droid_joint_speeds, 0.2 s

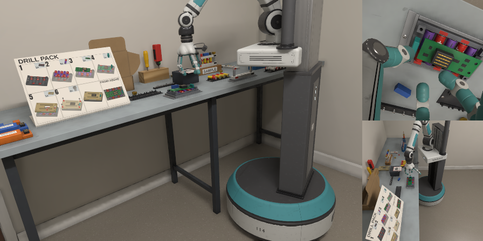R joints -39 17 122 0 41 2, 398 273 927, 0 0 -100, 80 60 0, 43, tips 0 -30 147, 112 -37 129, 17 24 146, -17 24 146, -110 -36 132. Torso joints 668. Base. Camera -376 1472 1183, 54 -77 -34, -83 -55 -8

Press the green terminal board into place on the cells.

[-0.10, 0.00, -0.11, -0.02, 0.10, 1.39, 0.72, 0.000, 0.000, 0.000, 0.000, 0.000, 0.000, 0.000, 0.000, 0.000, 0.000, 0.000, 0.000, 0.002, 0.005, 0.005, 0.000, 0.000, 0.000, 0.00]
